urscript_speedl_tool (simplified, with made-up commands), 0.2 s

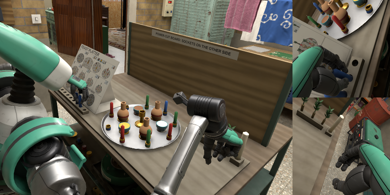R 221 413 473, 0 100 -1, 83 1 56, 23, tips 15 28 124, 24 66 125, 6 66 125, -10 40 66, -22 39 59. L -311 554 1018, 0 100 0, -100 0 3, 8, tips 15 -35 124, 24 -57 125, 6 -58 125, -10 -40 64, -21 -39 58. Base. Camera 620, 3 45 89, 100 -7 0

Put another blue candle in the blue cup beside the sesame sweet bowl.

right: speedl(in_tool([0.000, 0.000, 0.000, 0.00, 0.00, 0.00]), a=5)
right: rq_move(194)
right: set_thumb([0.000, 0.000, 0.000])
right: set_index([0.000, 0.000, 0.000])
right: set_middle([0.000, 0.000, 0.000])
right: set_ring([0.000, 0.000, 0.000])
right: set_little([0.000, 0.000, 0.000])
left: speedl(in_tool([0.001, 0.000, -0.097, 0.00, 0.00, -0.14]), a=5)
left: rq_move(255)
left: set_thumb([0.002, -0.008, -0.002])
left: set_index([0.000, 0.000, 0.000])
left: set_middle([0.000, 0.006, -0.002])
left: set_ring([0.000, 0.000, -0.009])
left: set_little([0.000, 0.000, 0.000])
set_base([0.000, 0.000, 0.00])
